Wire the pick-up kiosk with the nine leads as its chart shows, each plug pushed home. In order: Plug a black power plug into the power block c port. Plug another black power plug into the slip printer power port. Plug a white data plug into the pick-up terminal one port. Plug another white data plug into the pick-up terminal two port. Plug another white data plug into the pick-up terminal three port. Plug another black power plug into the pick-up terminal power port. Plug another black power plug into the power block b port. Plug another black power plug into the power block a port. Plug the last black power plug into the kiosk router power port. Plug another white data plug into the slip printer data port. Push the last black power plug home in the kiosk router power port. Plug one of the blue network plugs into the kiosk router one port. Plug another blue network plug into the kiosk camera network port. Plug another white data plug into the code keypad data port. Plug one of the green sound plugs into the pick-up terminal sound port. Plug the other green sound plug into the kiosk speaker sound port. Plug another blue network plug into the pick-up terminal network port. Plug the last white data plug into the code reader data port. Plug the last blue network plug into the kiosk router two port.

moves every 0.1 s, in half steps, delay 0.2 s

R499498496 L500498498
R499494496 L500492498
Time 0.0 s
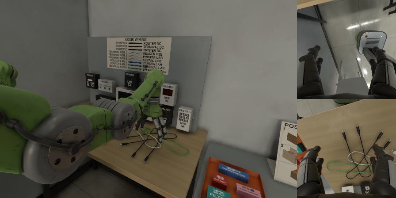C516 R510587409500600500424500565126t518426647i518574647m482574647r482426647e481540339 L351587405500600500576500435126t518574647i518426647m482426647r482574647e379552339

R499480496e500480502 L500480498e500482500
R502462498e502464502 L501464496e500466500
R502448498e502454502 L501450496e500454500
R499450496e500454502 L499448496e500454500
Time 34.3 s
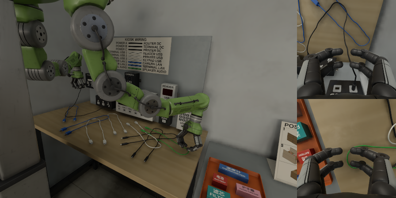C516 R558611415480596479428500570016t518484630i518516631m482516630r482484630e502545392 L361579543501600503409500542011t518514631i518487631m482487631r482513631e367528468

L528576407500488500500m500503500
L527574410500488498500t500499498i500503498m500503498r500497498
L525568420500492498500t500495496i500510494m500510494r500490494
L522558433500494498500t500499499i500503499m500502499r500498499
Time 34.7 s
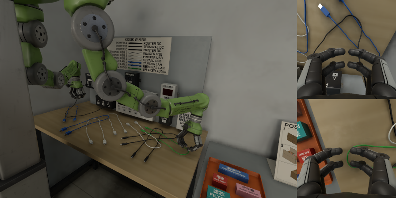C516 R558611415480596479428500570016t518484630i518516631m482516630r482484630e502545392 L366593527501600504406499535005t518511631i518490631m482490630r482509631e370542448

L514540454t500496498i500506497m500506497r500494497
L507524470500498500500t500501502i500496503m500497502r500503502
L503512485
Lm500497502r500503502
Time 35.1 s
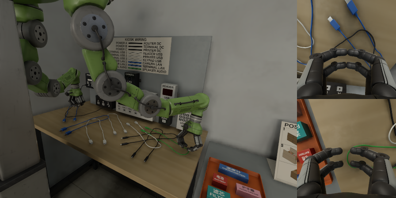C516 R558611415480596479428500570016t518484630i518516631m482516630r482484630e502545392 L370603516501600505405500532000t518509629i518494629m482493629r482507629e371548437

Li500498501
hold
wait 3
L496500501
hold
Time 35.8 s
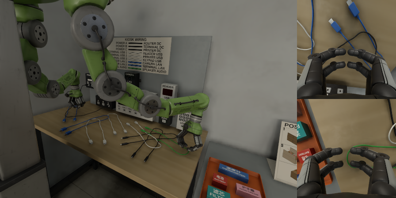C516 R558611415480596479428500570016t518484630i518516631m482516630r482484630e502545392 L370603516501600504405500532003t518510630i518491631m482491630r482509631e371548436

hold
hold
R498510498
R498522498
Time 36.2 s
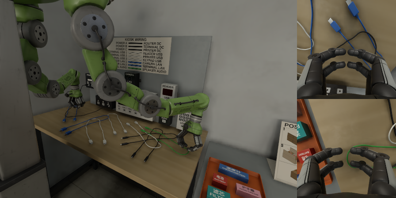C516 R558612415480596479428500570016t518484630i518516631m482516630r482484630e502545392 L370603516501600504405500532003t518510630i518491631m482491630r482509631e371548437

R498532498
R498532500
R496530499
R498522498t500503500i500497500m500498500r500502500
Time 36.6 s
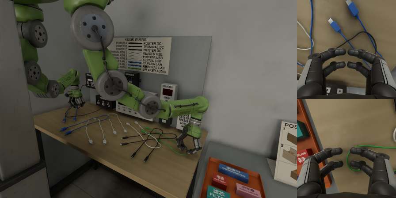C516 R558618415479596479428500570016t518484630i518516631m482516630r482484630e503547392 L370603516501600504405500532003t518510630i518491631m482491630r482509631e371548437

R498512498t500505500i500495500m500496500r500505500
Rt500505500i500495500
R498502498t500504500i500495500m500496501r500504501
Rt500503500i500495500m500496501r500504501
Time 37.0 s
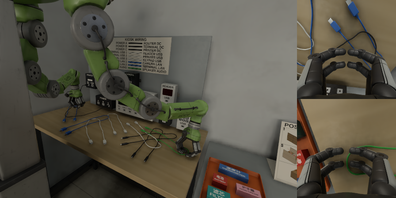C516 R558620415480596479428500570008t518488630i518512631m482513630r482488630e503547393 L370603516501600504405500532003t518510630i518491631m482491630r482509631e371548437

Rt500503500i500495500m500496501r500504501
Rt500503500i500495500m500496501r500504501
Rt500504500i500496500m500496501r500504501
Rt500504500m500496501r500504501
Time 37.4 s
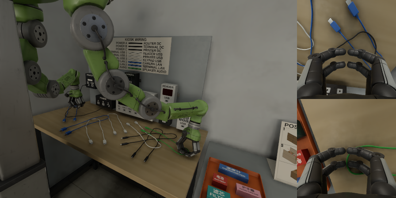C516 R558620415480596479428500570000t518492631i518507631m482509630r482492630e503548393 L370603516501600504405500532003t518510630i518491631m482491630r482509631e371548437

Rt500501499i500496498m500498499r500502499
Rt500504497i500491495m500493496r500507496
Rt500507495i500487492m500489493r500511493
Rt500509494i500486491m500487492r500513492
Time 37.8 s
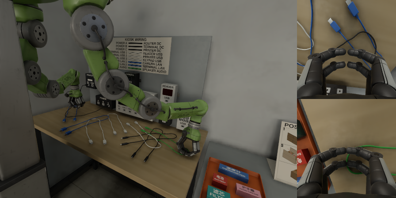C516 R558620415480596479428500570000t518493631i518505631m482507630r482493630e503548392 L370603516501600504405500532003t518510630i518491631m482491630r482509631e371548437

hold
R497500497
R497492497
R498480498
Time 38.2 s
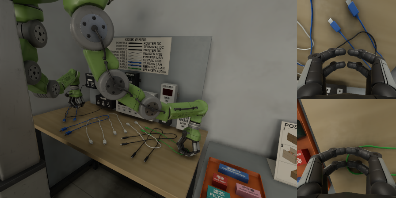C516 R558620415480596479428500570000t518494630i518505631m482507630r482493630e503548392 L370603516501600504405500532003t518510630i518491631m482491630r482509631e371548437

R496458501t500508495r500513492
R493444504
R486436509
R477434517502500500500
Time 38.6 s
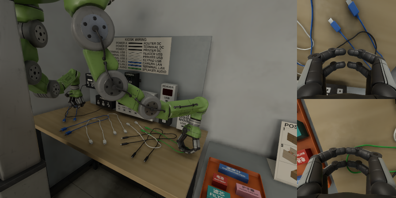C516 R557613416480596479428500570000t518494630i518505631m482507630r482494631e502546392 L370603516501600504405500532003t518510630i518491631m482491630r482509631e371548437

R468430530508500492500
R459428538514500482500
R451424544521500475500
R447418547526500469500
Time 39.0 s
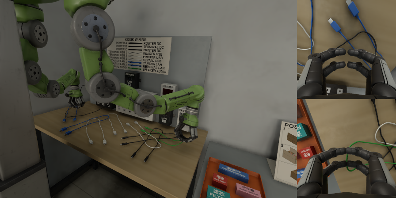C516 R552599422487598485428501570000t518494630i518505631m482507630r482494631e494545391 L370603516501600504405500532003t518510630i518491631m482491630r482509631e371548437

R447416547530498469500
R449416547532498470500
R455412545533498472500
R462408541533500474500e461506480
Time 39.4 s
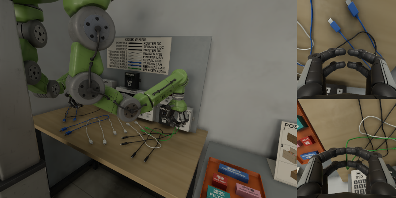C516 R541579433513599509428504570000t518494630i518505631m482507630r482494631e479550385 L370603516501600504405500532003t518510630i518491631m482491630r482509631e371548437

R468410532528500477500
R475410524523500483500
R482412519519498485500
R485410514517498486500
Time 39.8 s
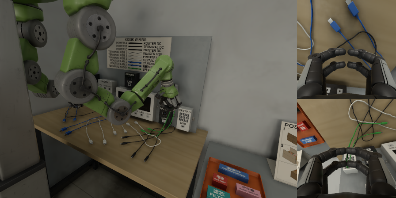C516 R535563440528593525429502570000t518494630i518505631m482507630r482494631e473550382 L370603516501600504405500532003t518510630i518491631m482491630r482509631e371548437

R490408509517500486500
R495408505517500486500
R498408500517500484500
R500410498517500484500
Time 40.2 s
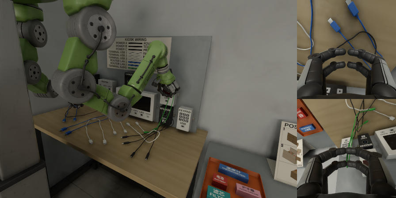C516 R534543443537586536429501570000t518494630i518505631m482507630r482494631e473546384 L370603516501600504405500532003t518510630i518491631m482491630r482509631e371548437

R503418495515500484500e505472503 Le500502500
R503428495511500487500e502474502 Le500504500
R501450496508500490500
R502468498507500494500
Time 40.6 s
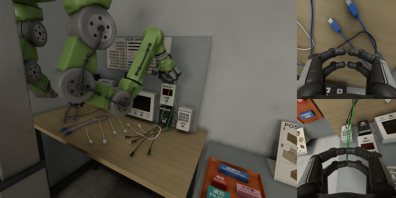C516 R534524443547576545429502570000t518494630i518505631m482507630r482494631e474541385 L370603516501600504405500532003t518510630i518491631m482491630r482509631e371548437

R502484498503500497500
hold
hold
hold
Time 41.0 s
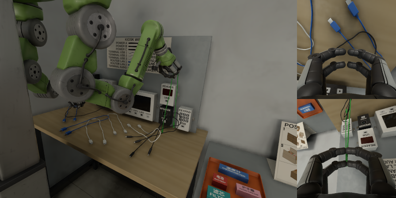C516 R535522443548574546429502570000t518494630i518505631m482507630r482494631e475540385 L370603516501600504405500532003t518510630i518491631m482491630r482509631e371548437

hold
hold
hold
hold
